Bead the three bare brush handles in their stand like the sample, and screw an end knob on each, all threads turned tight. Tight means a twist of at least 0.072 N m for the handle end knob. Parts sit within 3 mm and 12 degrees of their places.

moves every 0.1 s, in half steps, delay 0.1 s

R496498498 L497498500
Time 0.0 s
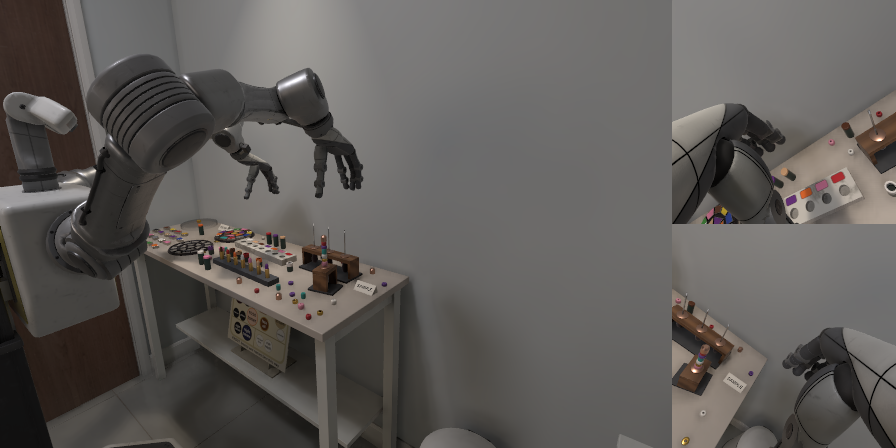C515 R498533456500600500563500578103t509490633i525612635m507613635r489613631e447493355 L436553554500600500437500422104t509510633i525388635m507387635r489387631e340515568

R496494498 L497494500
R496486498e505490504 L497486500e503490500
R496476498e505476504 L496474498e503478500
R496464498e505464504 L496464498e503466500
R496454498e505460504 L496456501e502460499
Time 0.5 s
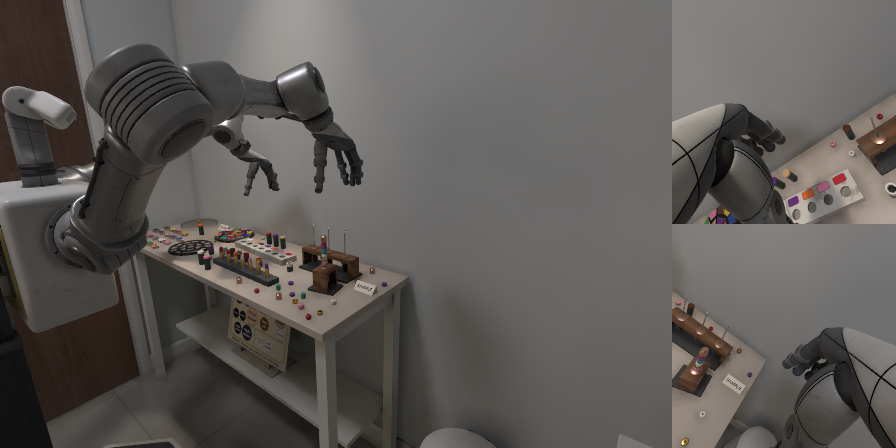C515 R498530456500600500563500578103t509490633i525612635m507613635r489613631e447491355 L436550554500600500437500422104t509510633i525388635m507387635r489387631e340513568

R497444500e504458505 L496444501e503454498
R497446500e505460506 L497446500e503456498
R496456498e505462504 L497456500e504462499
R496456498e504460502 L497458500e503460500
R494454499e504458502 L497456500e503458500
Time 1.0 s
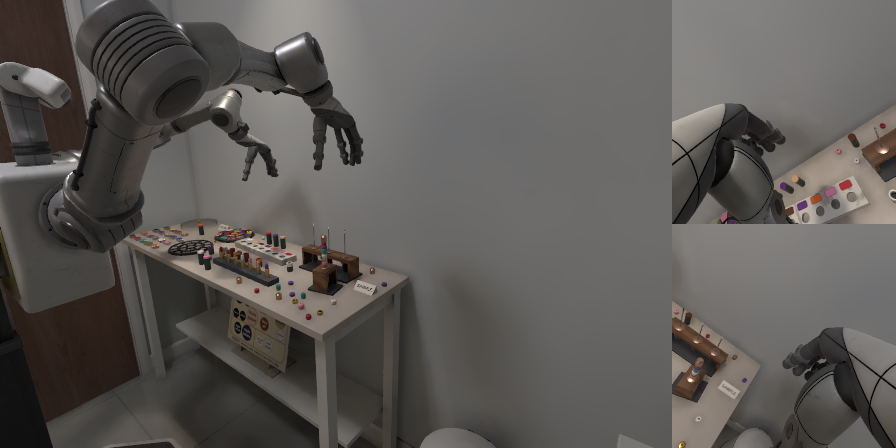C515 R498517456500600500563500578103t509490633i525612635m507613635r489613631e447480356 L436537554500600500437500422104t509510633i525388635m507387635r489387631e340501567

R494454499e504458502 L497454500e503458500
R496454498e505458504 L496454498e503460500
R496454498e504458505 L497454500e503458500
R496458498e502458503 L497458500e503460500
R496456498e502458503 L496456501e503460500
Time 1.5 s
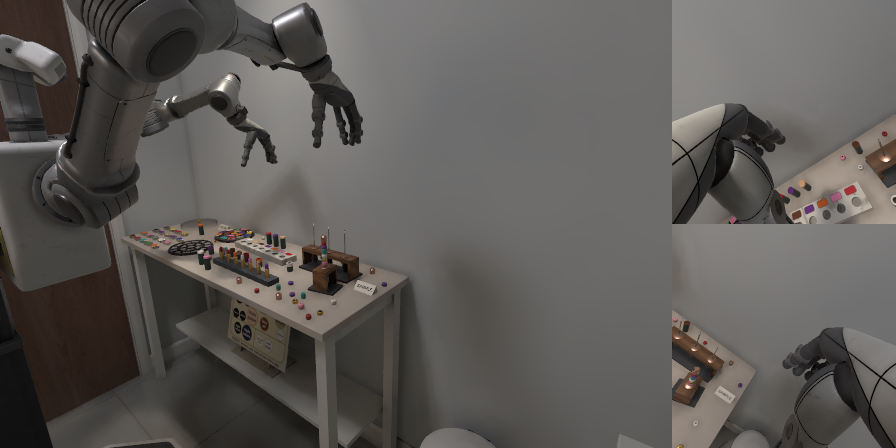C515 R498505456500600500563500578103t509490633i525612635m507613635r489613631e447468355 L436525554500600500437500422104t509510633i525388635m507387635r489387631e340489567

R496456498e505460504 L496456501e503460500
R496456498e505460504 L496456498e503460500
R496458498e505460504 L496458498e503460500
R496456498e504458505 L497456500e503460500
R494456499e505458504 L497458500e503462500
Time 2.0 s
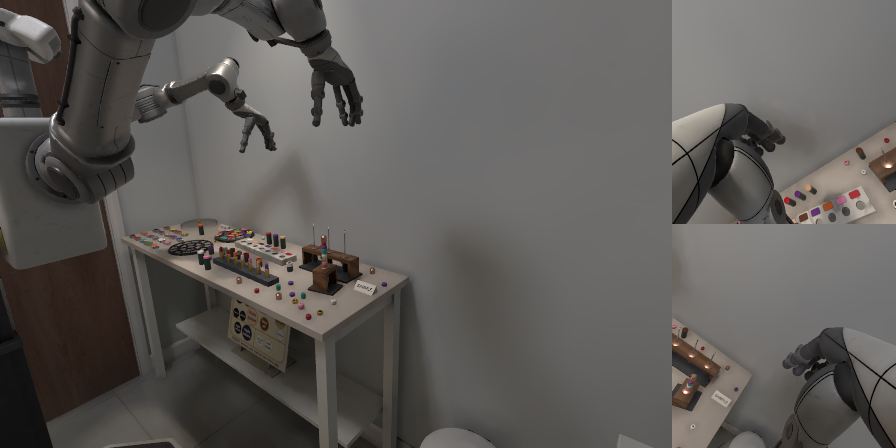C515 R498494456500600500563500578103t509490633i525612635m507613635r489613631e447456355 L436514554500600500437500422104t509510633i525388635m507387635r489387631e340478567

R494462499e504458502 L497462500e503462500
R496472498e504464502 L496472501e501468502
R496482498e504480502 L494482499
hold
hold
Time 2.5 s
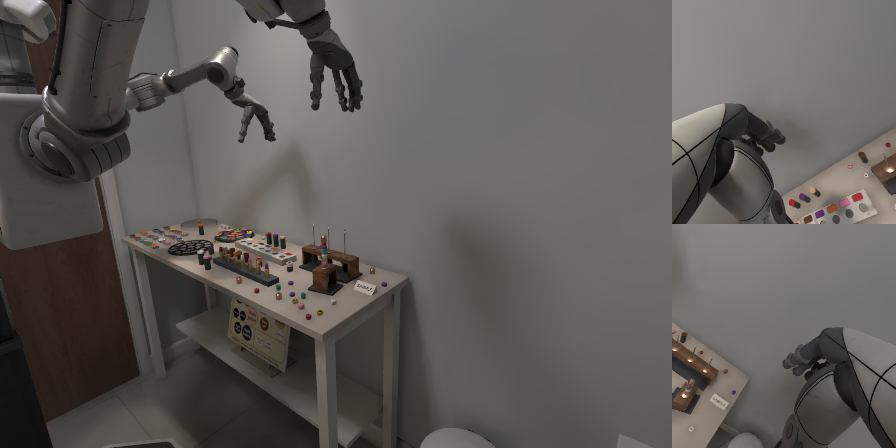C515 R498487456500600500563500578103t509490633i525612635m507613635r489613631e447446355 L436507554500600500437500422104t509510633i525388635m507387635r489387631e339469568

hold
L497496500
hold
B501498500
B504490500
B508479500
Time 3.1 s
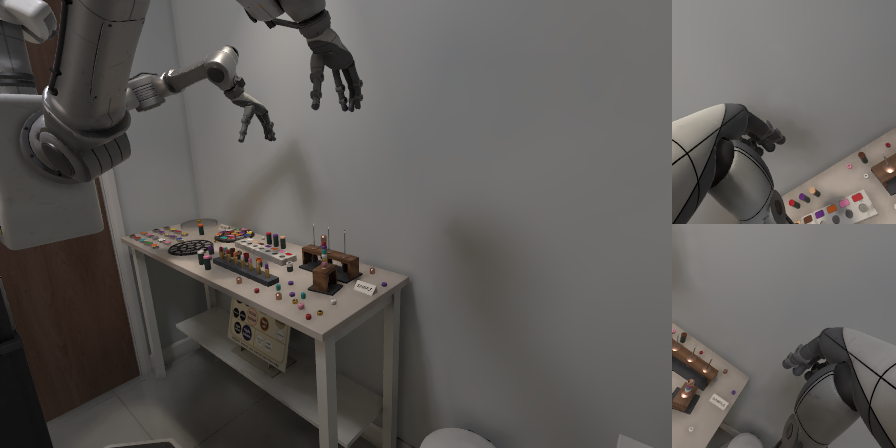C515 R498486456500600500563500578103t509490633i525612635m507613635r489613631e447447355 L436507554500600500437500422104t509510633i525388635m507387635r489387631e340468568

B513467500
B517457500
B521449500
B522445500
B523444500
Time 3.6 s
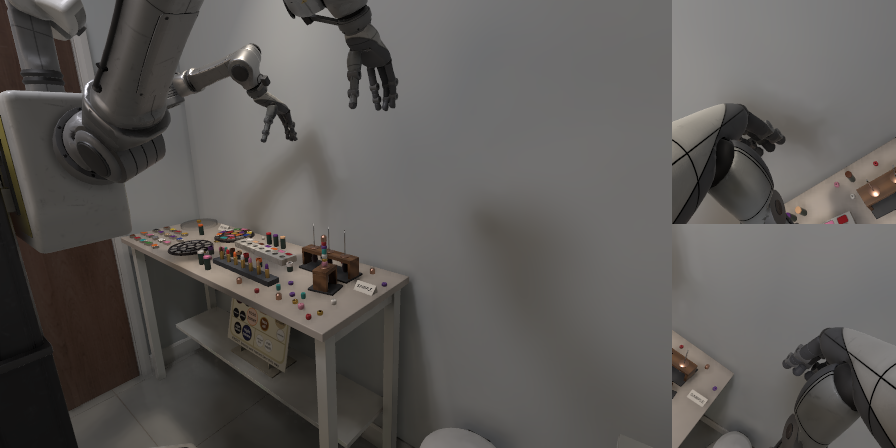C515 R521487450500600500563500578103t509490633i525612635m507613635r489613631e467447349 L458507547500600500437500422104t509510633i525388635m507387635r489387631e359469562

B522445500
B520449500
B517455500
B514464500
B510475500
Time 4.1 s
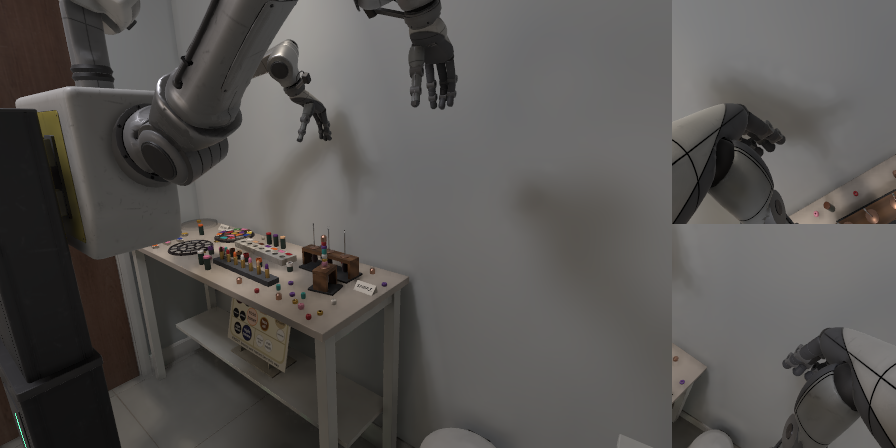C515 R549487441499600500563500578103t509490633i525612635m507613635r489613631e495446340 L486507538499600500437500422104t509510633i525388635m507387635r489387631e387468553

B506487500
hold
hold
hold
hold
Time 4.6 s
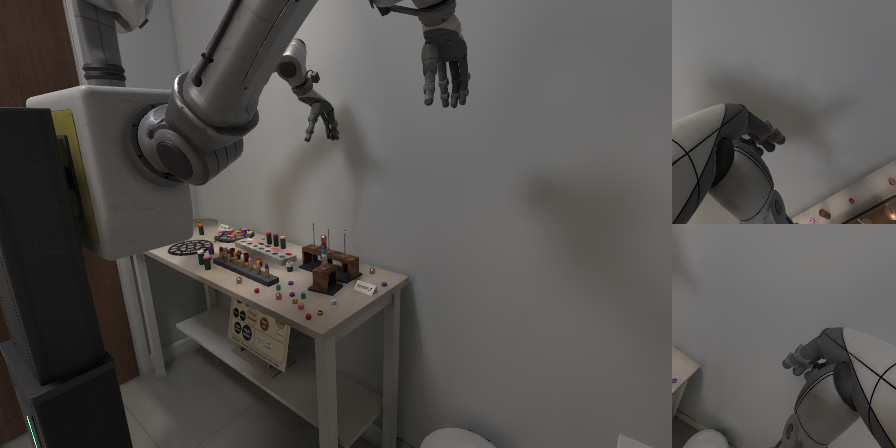C515 R552486440500600500563500578103t509490633i525612635m507613635r489613631e502446338 L490507538500600500437500422104t509510633i525388635m507387635r489387631e394468551

hold
hold
hold
hold
hold
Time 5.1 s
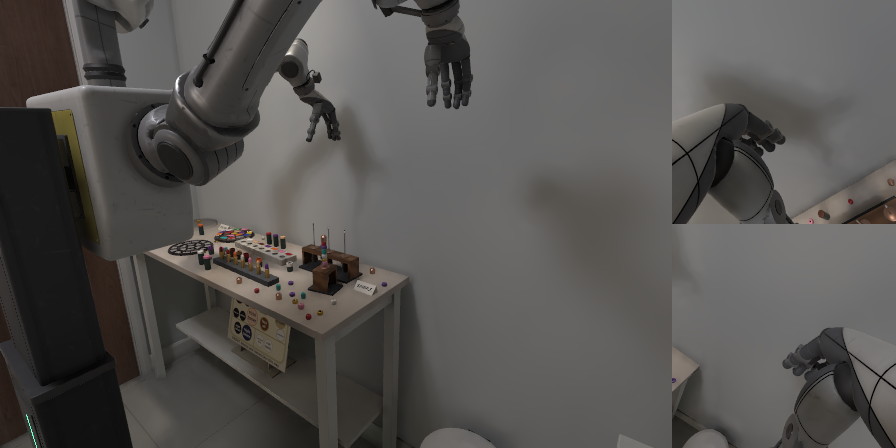C515 R554487440499600500563500578103t509490633i525612635m507613635r489613631e502447338 L491507537500600500437500422104t509510633i525388635m507387635r489387631e395468551

hold
hold
Li498500500m499509500r500503500
Li496500500m499532493r499526500
Li493500500m499556471r499558481
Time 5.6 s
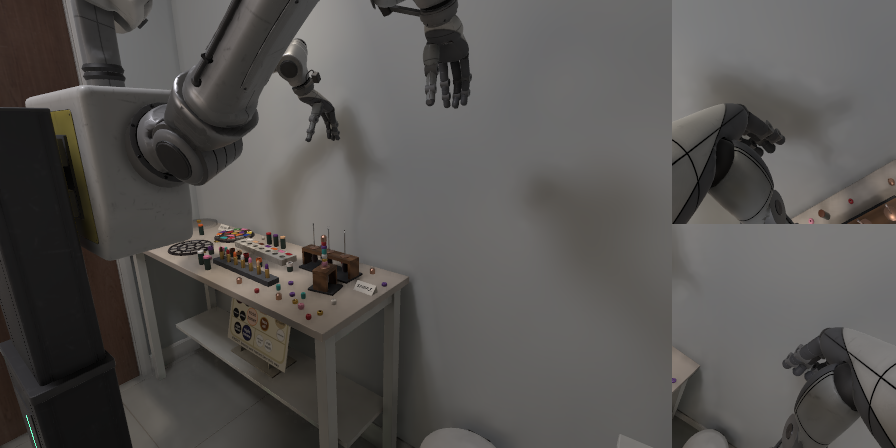C515 R554487440500600500563500578103t509490633i525612635m507613635r489613631e502447338 L491507537500600500437500422104t509510633i524387635m506393635r489389631e395468551

Li494500500m501551453r500562454
Li496500500m502530455r501538446
Lr502513464
Li499500500m500503490
Lm500501497r501501493
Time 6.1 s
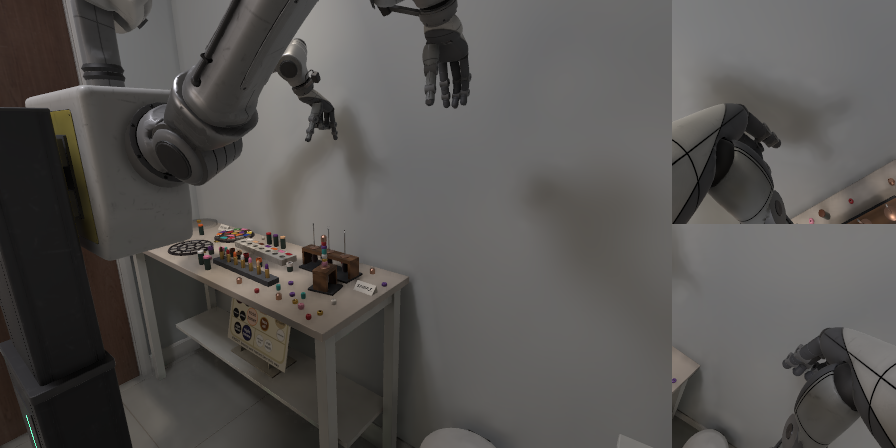C515 R553487440500600500563500578103t509490633i525612635m507613635r489613631e502447338 L491507537500600500437500422073t509510633i517389635m507452582r489457577e395468551

hold
L498502497499502498500
L502508489494504499500
L504518479488506497500e504510502
L510526467481508495500e502512503
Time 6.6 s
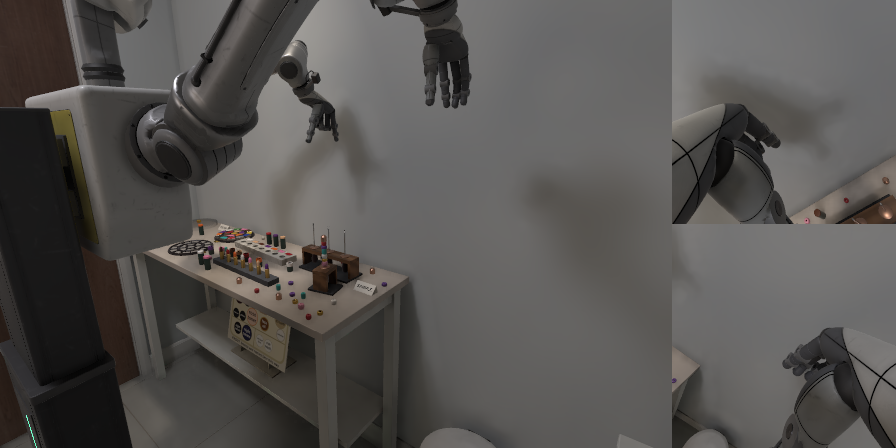C515 R553487440500600500563500578103t509490633i525612635m507613635r489613631e502447338 L492508535500600497436498423073t509510633i516388634m507453580r490457571e395469551

L514534456475510494500e505520504
L516540445468512491500e502524506
L520544434462512489500e503534508
L520542424455510487500e502538509
L521538416445508484500e500540510
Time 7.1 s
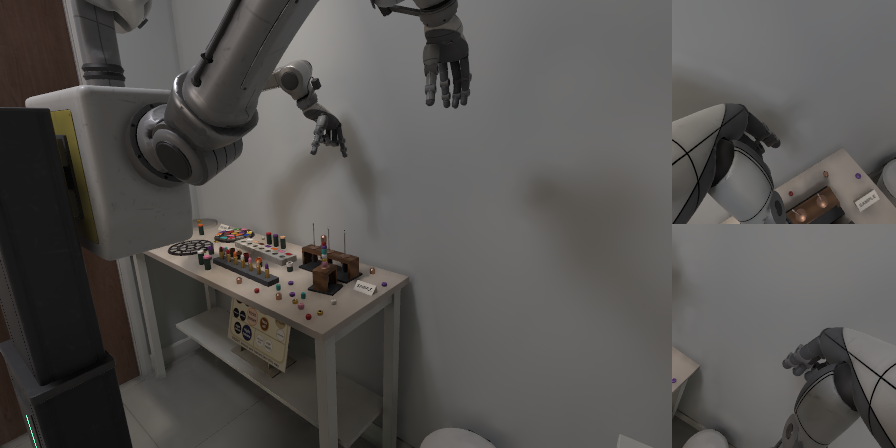C515 R553487440500600500563500578103t509490633i525612635m507613635r489613631e502447338 L497519520505595470428483433073t509510633i516388634m507453580r490457571e395474552

L523528412438504482500e500544510
L525514411430498481500e500552510
L525498411418490482500e496556511
L527478419408480485500e491554512
L526454435400468491500e488552511
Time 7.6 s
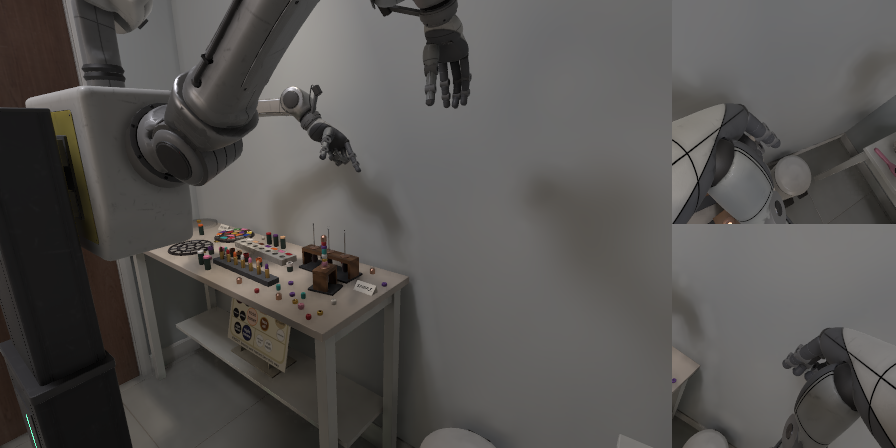C515 R553487440500600500563500578103t509490633i525612635m507613635r489613631e502447338 L505521495519558421425457450074t509510633i516388634m507453580r490457571e395485555

L522434456393462501500e487548510
L516422475390458514500e486548511
L512418493387458526500e486540508
L508420504381460538500e486530508
L507432512376462549500e488524504
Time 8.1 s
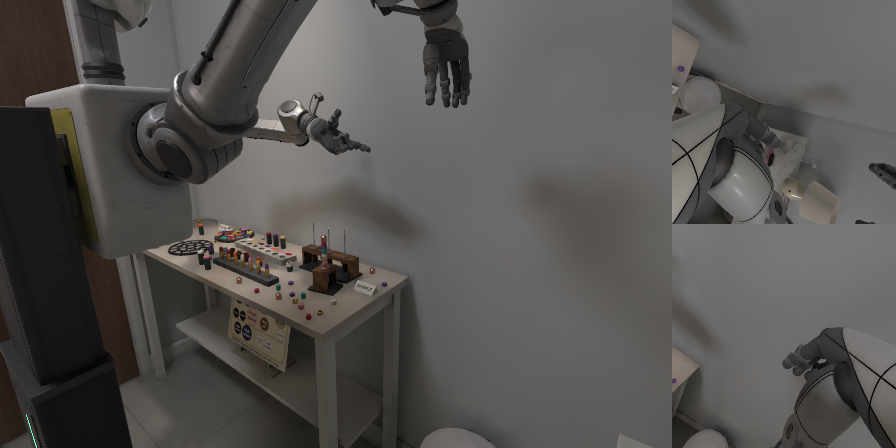C515 R553487440500600500563500578103t509490633i525612635m507613635r489613631e502446338 L512500486552476418446416490074t509510633i516388634m507453580r490457571e392494557

L507448520372462560500e490516503
L509478521366462572500e495518504
L507512515368462578500
L500540503378462581500
L490558490389462582500
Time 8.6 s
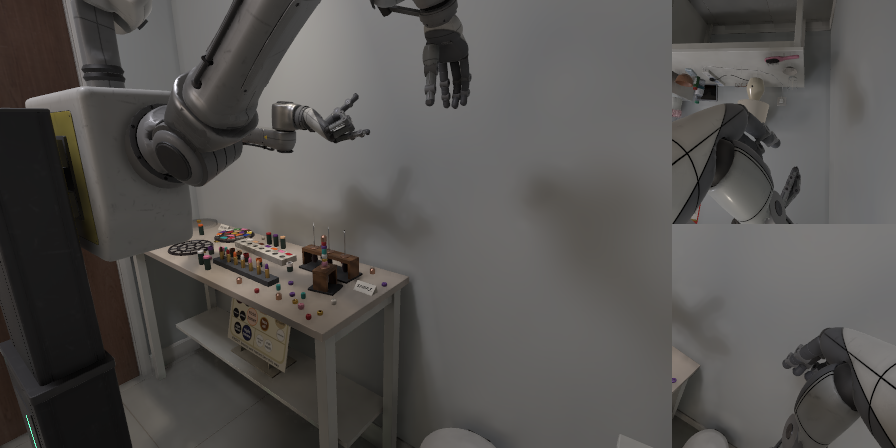C515 R553487440500600500563500578103t509490633i525612635m507613635r489613631e503447338 L517494494594467490486437577074t509510633i516388634m507453580r490457571e389497558

L480572480399462582500
L467578473409462579500
L456580466417460576500
L446580463426460574500e512496496
L440578461435460570500e514486492
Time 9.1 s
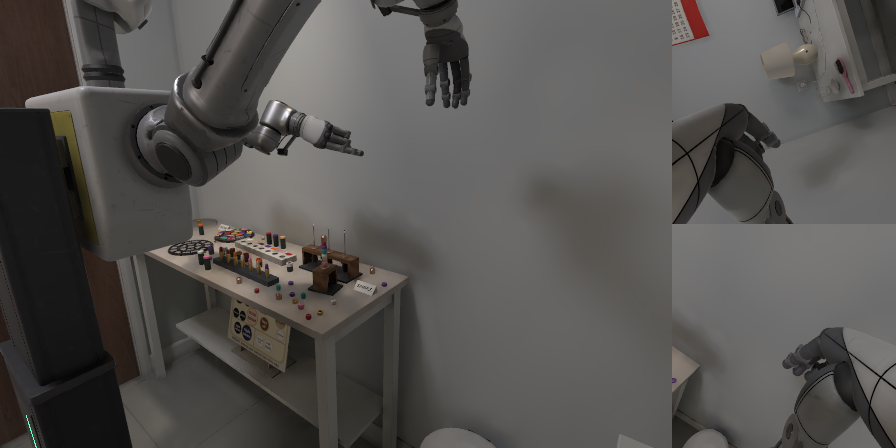C515 R553487440500600500563500578103t509490633i525612635m507613635r489613631e503447338 L510517489586546521473506596074t509510633i516388634m507453580r490457571e392497557

L435572461444458565500e510484497
L431564462452460562500e511486494
L430556465459462559500e512490493
L431550469466462554500e511488494
L435542474472466546500
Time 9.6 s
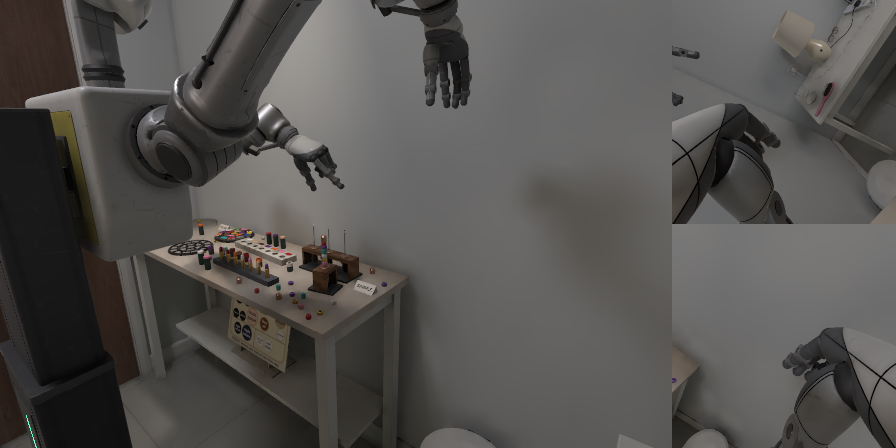C515 R553487440500600500563500578103t509490633i525612635m507613635r489613631e503447338 L491538479538592511432519571074t509510633i516388634m507453580r490457571e394495556

L440534478480470540500
L448528482485474534500
L458522484489478528500
L466516488491484522500
L475510494495490514500
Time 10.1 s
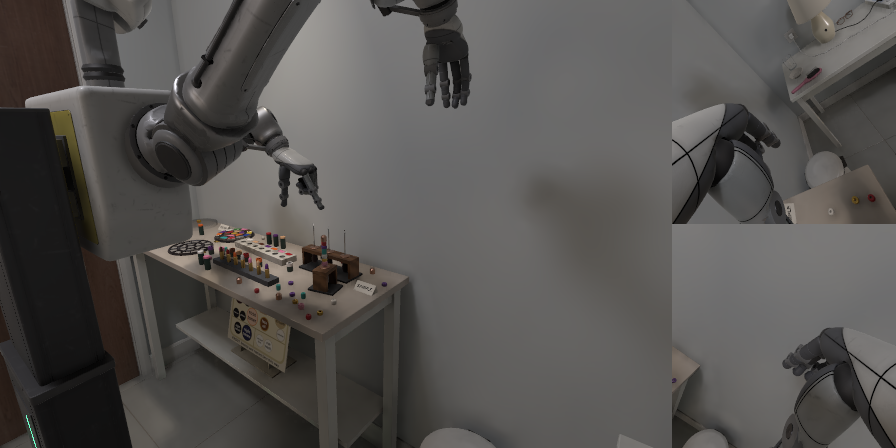C515 R553487440500600500563500578103t509490633i525612635m507613635r489613631e503447338 L476547473505600501413504549074t509510633i516388634m507453580r490457571e396494555

L485504497499494508500
hold
hold
L497498500
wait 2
L494496499
hold
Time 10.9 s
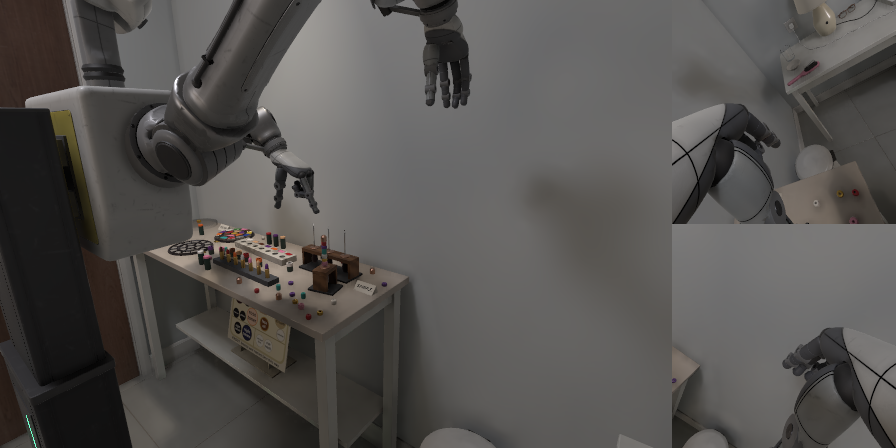C515 R553487440500600500563500578103t509490633i525612635m507613635r489613631e503447338 L473548473500600500411500546074t509510633i516388634m507453580r490457571e396493555

hold
L497500502t500498501
L495506514496496501500t501494501i500504501
L493514528494494502500t501491501i500507501
L491520534492492503500t502490501i500510501
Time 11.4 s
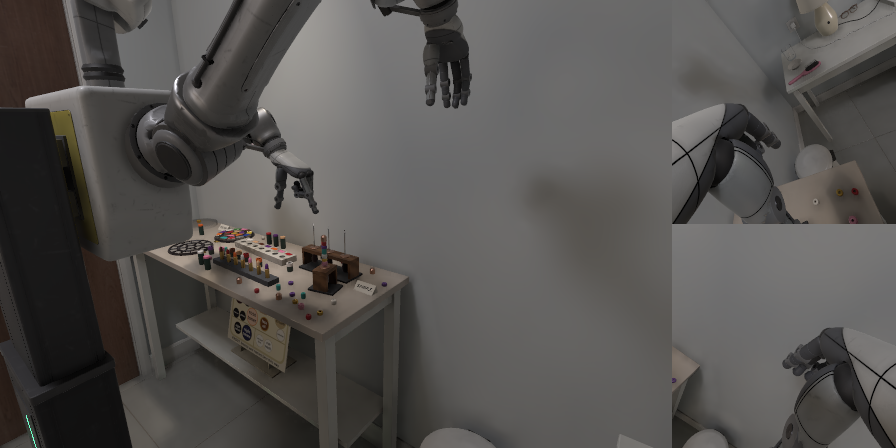C515 R554487439500600500563500578103t509490633i525612635m507613635r489613631e503447338 L473548474499600498410500544069t509507634i516391635m507453580r490457571e395494555

L492526536492492503500t501493500i500510500
L494530532492492503500i500510500
L494532532492492503500i500510496
L495532529491492502500t498513498i500510493
L495532529491492502500i500510490
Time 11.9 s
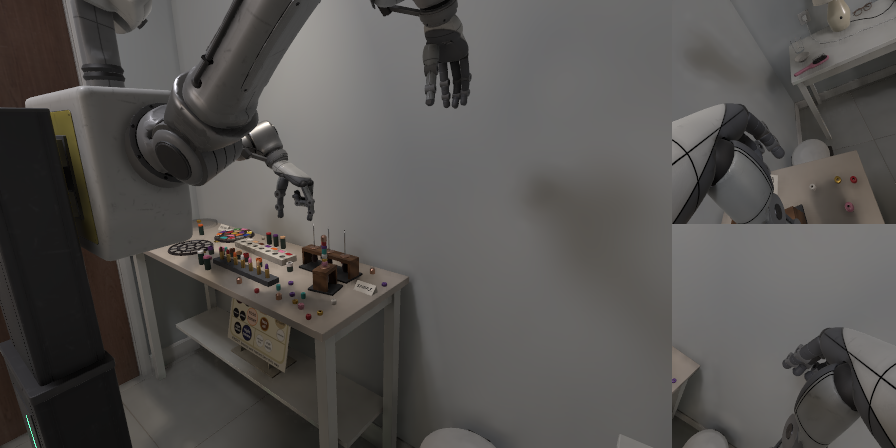C515 R553487440500600500563500578103t509490633i525612635m507613635r489613631e503447338 L472556483496600491407500538052t511498634i516409634m507453580r490457571e387501559

L493536528492490503500i500509492
L495536526492492503500i501509495
L494536522494494502500i501510498e484520502
L495534516497496500500t501492502i500501499m500500499r500500499
L496520508499498498500t501497501i500501500m500500499r499500500
